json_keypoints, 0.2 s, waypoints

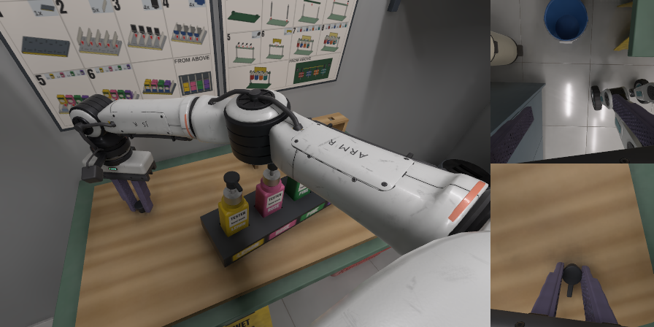R 586 -10 39, 0 0 -100, 60 80 0, 27. L 250 360 98, 0 0 -100, 0 -100 0, 128. Base. Head -32 42. Camera 141 -45 504, 63 -40 -67, -53 -85 0
{"right": {"points": [586.0, -9.5, 159.4, 571.7, -28.6, 39.4, 600.4, 9.2, 39.4]}, "left": {"points": [249.9, 359.6, 218.1, 249.9, 285.6, 98.2, 249.8, 433.6, 98.1]}, "base": [0.0, 0.0, 0.000], "head": [-0.559, 0.729]}

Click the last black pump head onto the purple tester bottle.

{"right": {"points": [584.8, -13.4, 180.4, 573.3, -26.4, 60.4, 596.2, -0.7, 60.4]}, "left": {"points": [249.9, 359.5, 217.7, 249.9, 285.4, 97.7, 249.9, 433.4, 97.7]}, "base": [-0.6, -0.1, 0.000]}
